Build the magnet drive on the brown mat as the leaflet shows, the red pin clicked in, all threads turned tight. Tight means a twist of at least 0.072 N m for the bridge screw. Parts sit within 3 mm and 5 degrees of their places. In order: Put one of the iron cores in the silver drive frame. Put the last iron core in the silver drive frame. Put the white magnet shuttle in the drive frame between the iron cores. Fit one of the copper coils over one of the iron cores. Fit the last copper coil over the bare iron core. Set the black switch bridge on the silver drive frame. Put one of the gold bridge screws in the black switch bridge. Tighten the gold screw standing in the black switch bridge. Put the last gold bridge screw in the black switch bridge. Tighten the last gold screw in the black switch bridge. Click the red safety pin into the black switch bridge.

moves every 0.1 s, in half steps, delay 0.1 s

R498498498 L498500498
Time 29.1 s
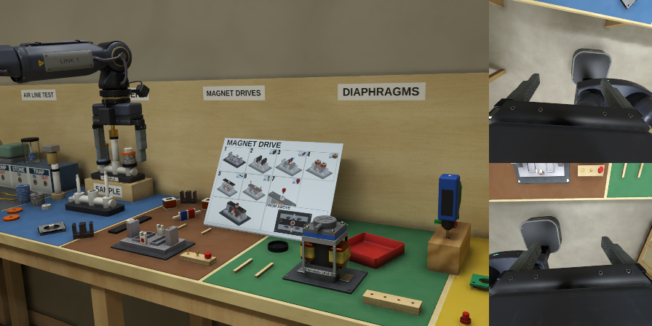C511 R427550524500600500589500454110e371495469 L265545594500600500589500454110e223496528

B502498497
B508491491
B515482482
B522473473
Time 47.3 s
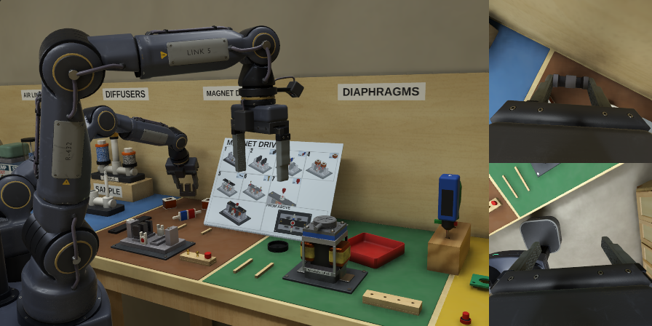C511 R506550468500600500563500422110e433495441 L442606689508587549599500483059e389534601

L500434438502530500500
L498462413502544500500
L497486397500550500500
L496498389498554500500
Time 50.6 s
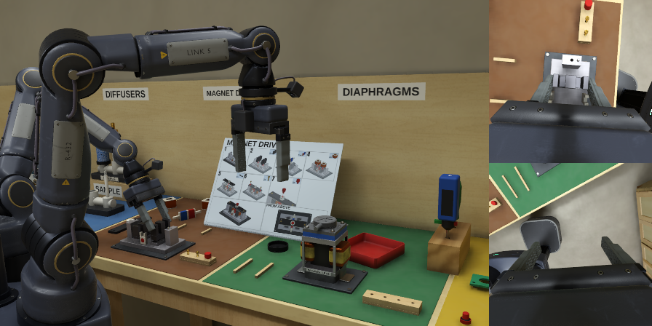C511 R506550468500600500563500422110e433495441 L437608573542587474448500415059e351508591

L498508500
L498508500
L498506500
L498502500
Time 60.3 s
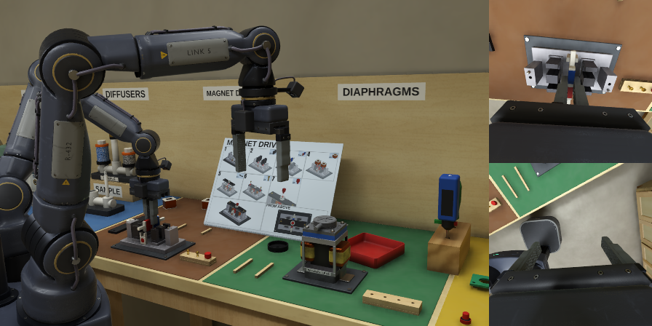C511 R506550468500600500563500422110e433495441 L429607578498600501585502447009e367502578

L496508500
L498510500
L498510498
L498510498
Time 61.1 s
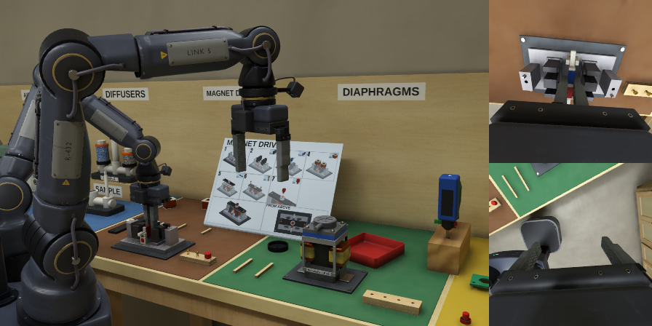C511 R506550468500600500563500422110e433495441 L429612578498600501585502447009e370503579

L498504500
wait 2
L498500500500500500510
L498500500500500500508
hold
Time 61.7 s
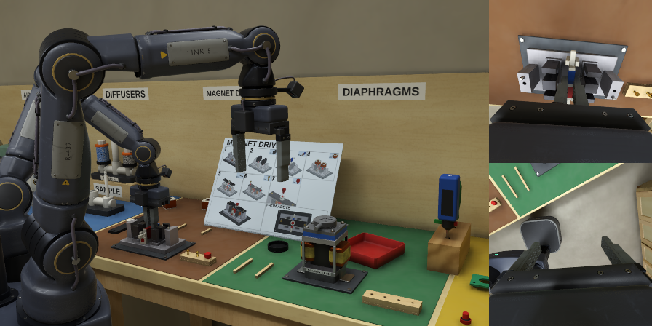C511 R506550468500600500563500422110e433495441 L429613578499600501585502447009e370503579

hold
hold
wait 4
L498498500
L498488500
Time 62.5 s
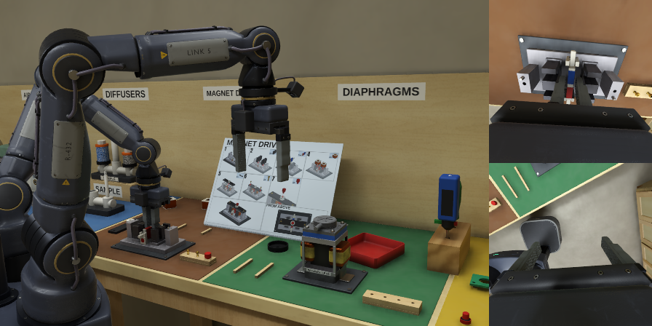C511 R506550468500600500563500422110e433495441 L429613578498600501585502447017e370503579

L498470500
L501452510500500500503
L507438531502498498500
L517450558506498497510
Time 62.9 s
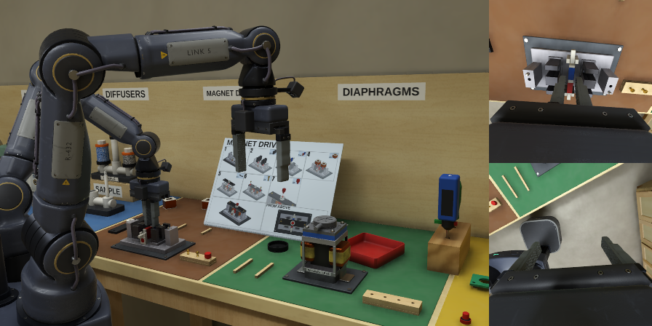C511 R506550468500600500563500422110e433495441 L429607579499600501585502447017e367502578

L527474583510498495500
L531494599511496493507
L533500603511496493500
L533500605513496491507
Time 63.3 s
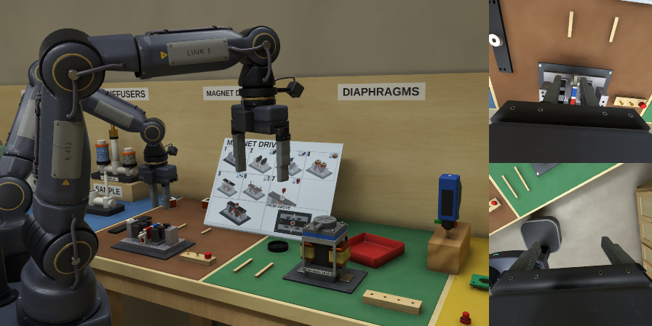C511 R507550468500600500563500422110e433495441 L435600595502600507586502449034e366503580

L533498603513498491500e521526530
L533498605513496491507e523530532
L533500603513496493500e528530529
L533498601513496493507e530532529
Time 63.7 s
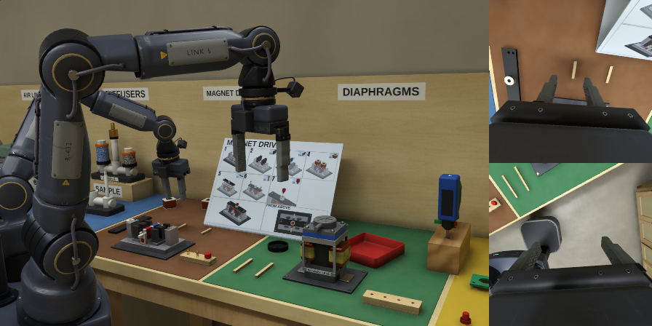C511 R506550468500600500563500422110e433495441 L442600616507599515587501452047e371508586

L533498601513496493500
L535498604513498493506
L535498602513498493500
L539498600511498493503
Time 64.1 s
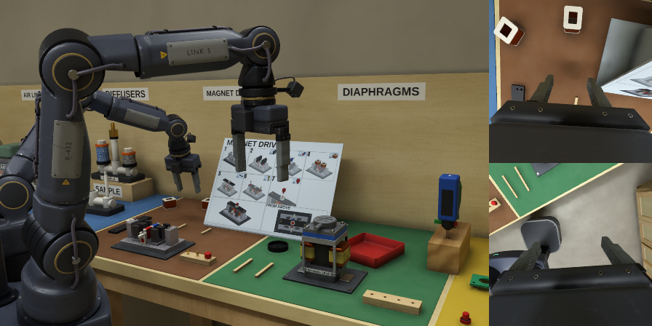C511 R506550468500600500563500422110e433495441 L450600639511597524589501454061e379517593

L546498596509498493500
L541512582
L535536561
L523550536
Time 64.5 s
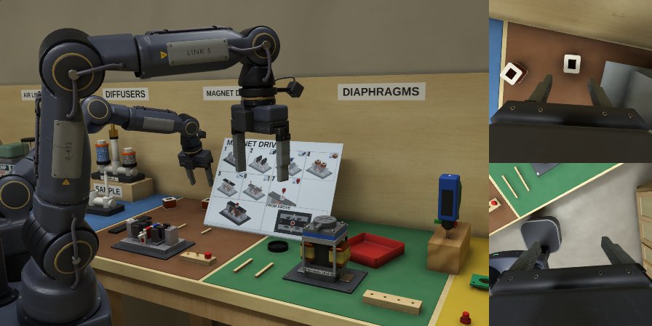C511 R506550468500600500563500422110e433495441 L459600661515594530590500456064e389531600

L509550515
L502530502
L498514496
hold
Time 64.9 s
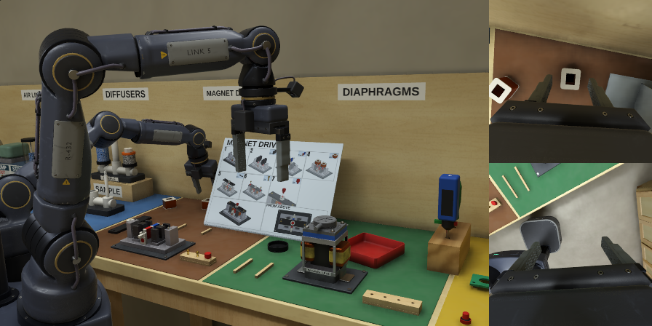C511 R506550468500600500563500422110e433495441 L463611668515594530590500456064e394541602

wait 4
L498498498
hold
hold
L500510502500500500488
